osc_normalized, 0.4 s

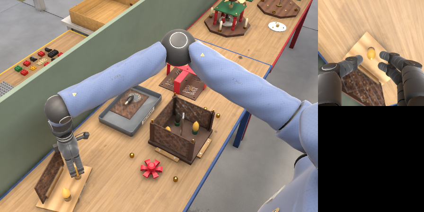R 844 156 105, 0 0 -100, -91 42 0, 39, tips 0 -32 177, 15 30 178, -15 29 178. Base. Camera 172 504 1161, 41 -56 -72, -79 -61 2

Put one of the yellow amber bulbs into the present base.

[0.007, -0.002, -0.210, 0.000, 0.000, 0.000, 0.48, 0.000, 0.000, 0.000, 0.000, 0.000, 0.000, 0.000, 0.000, 0.000, 0.000, 0.000, 0.000]
